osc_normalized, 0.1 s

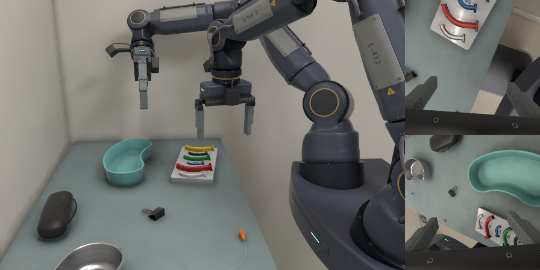R 530 -324 205, -2 61 -79, 4 -79 -61, 110. L 334 -156 157, 0 0 -100, -97 -23 0, 110. Camera 478 670 453, -10 -93 -34, -99 11 1

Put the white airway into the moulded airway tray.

done
